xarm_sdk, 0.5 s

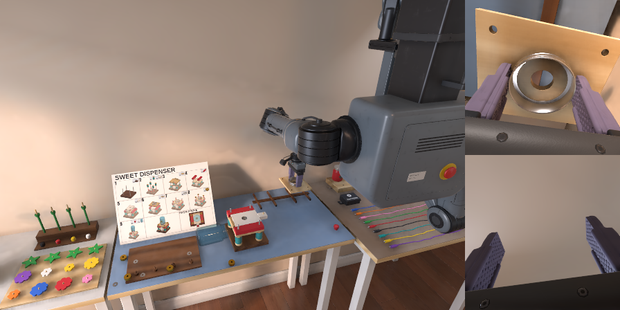R 513 -245 472, 95 6 30, 10 87 -49, 94. L 547 43 92, 1 0 -100, 100 5 1, 69. Base. Camera -555 608 845, 88 -19 -44, -22 -98 -2
right.set_servo_cartesian([513.4, -245.3, 472.0, -58.1, 54.8, -59.1])
right.set_gripper_position(850)
left.set_servo_cartesian([546.9, 42.6, 92.5, 179.7, 0.1, 92.9])
left.set_gripper_position(625)
base.move(0.0, 0.0, 0.0)

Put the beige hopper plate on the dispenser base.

right.set_servo_cartesian([513.3, -244.8, 472.3, -58.0, 54.8, -59.1])
left.set_servo_cartesian([476.6, 145.6, 129.3, 180.0, -0.2, 93.4])
left.set_gripper_position(534)
base.move(-0.1, 0.0, 0.0)
